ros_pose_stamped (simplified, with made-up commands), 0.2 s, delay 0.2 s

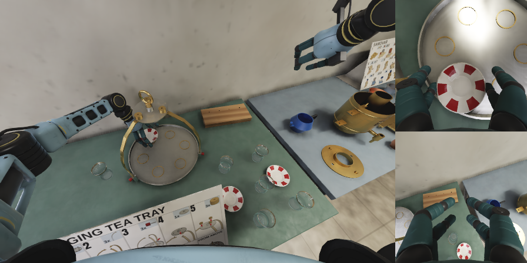R 579 -331 409, 64 0 -77, 0 -100 0, 20, tips 19 -18 131, 19 18 131, -19 18 131, -19 -18 131. L 556 229 56, -2 -42 -91, -100 6 0, 108, tips 18 62 131, 19 -62 131, -19 -53 133, -19 54 133. Base. Head 0 52. Camera 129 0 634, 61 0 -79, 0 -100 0
right_pose: {position: {x: 0.5791, y: -0.3306, z: 0.4091}, orientation: {x: -0.940, y: -0.002, z: -0.341, w: 0.001}}
right_gripper: {position: 0.0204}
right_thumb: {thumb_x: 0.0187, thumb_y: -0.0182, thumb_z: 0.1308}
right_index: {index_x: 0.0186, index_y: 0.0183, index_z: 0.1309}
right_middle: {middle_x: -0.0186, middle_y: 0.0180, middle_z: 0.1312}
right_ring: {ring_x: -0.0186, ring_y: -0.0182, ring_z: 0.1311}
left_pose: {position: {x: 0.5565, y: 0.2294, z: 0.0558}, orientation: {x: 0.670, y: -0.710, z: 0.148, w: 0.155}}
left_gripper: {position: 0.1078}
left_thumb: {thumb_x: 0.0182, thumb_y: 0.0622, thumb_z: 0.1309}
left_index: {index_x: 0.0186, index_y: -0.0617, index_z: 0.1311}
left_middle: {middle_x: -0.0186, middle_y: -0.0530, middle_z: 0.1331}
left_ring: {ring_x: -0.0186, ring_y: 0.0536, ring_z: 0.1330}
base: {forward: 0.0000, left: 0.0000, turn_left: 0.000}
head: {pan: -0.001, tilt: 0.909}

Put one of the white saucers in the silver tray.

right_pose: {position: {x: 0.5791, y: -0.3305, z: 0.4091}, orientation: {x: -0.940, y: -0.002, z: -0.341, w: 0.001}}
right_gripper: {position: 0.0205}
right_thumb: {thumb_x: 0.0187, thumb_y: -0.0186, thumb_z: 0.1308}
right_index: {index_x: 0.0186, index_y: 0.0187, index_z: 0.1308}
right_middle: {middle_x: -0.0186, middle_y: 0.0177, middle_z: 0.1311}
right_ring: {ring_x: -0.0186, ring_y: -0.0186, ring_z: 0.1311}
left_pose: {position: {x: 0.5559, y: 0.2289, z: 0.0342}, orientation: {x: 0.670, y: -0.711, z: 0.151, w: 0.153}}
left_gripper: {position: 0.1080}
left_index: {index_x: 0.0186, index_y: -0.0619, index_z: 0.1313}
left_middle: {middle_x: -0.0186, middle_y: -0.0370, middle_z: 0.1347}
left_ring: {ring_x: -0.0186, ring_y: 0.0375, ring_z: 0.1346}
base: {forward: -0.0002, left: 0.0001, turn_left: -0.001}
